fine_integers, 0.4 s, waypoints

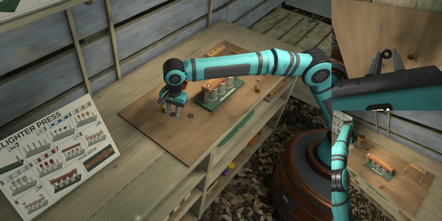R 852 448 114, 0 0 -100, 100 5 0, 26. Camera 513 1213 960, 31 -64 -70, -90 -44 0
85165,44753,11440,-21626,-22755,-13,2607

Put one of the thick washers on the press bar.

79425,29235,18202,-20099,-24177,-21,1730
